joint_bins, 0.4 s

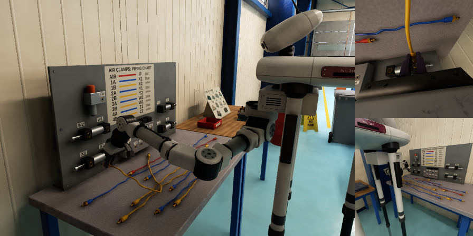R joints -78 80 74 89 -74 -77 -10, 802 337 984, 48 3 -88, -5 100 1, 13. Torso joints 664. Base. Camera 63 1070 1443, 46 -85 -24, -88 -48 1

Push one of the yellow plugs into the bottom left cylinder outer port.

153 128 129 92 127 139 148 1 128 128 128 128
